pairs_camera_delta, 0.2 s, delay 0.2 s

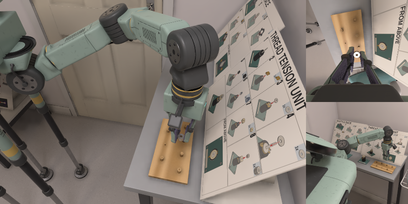R 73 81 525, 3 72 70, 92 25 -29, 16. Camera 529, -2 -71 -70

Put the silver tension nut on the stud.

position x=+10 y=-52 z=+43 rotation rx=-0.6 ry=-23.0 rz=-22.2 grip=-4
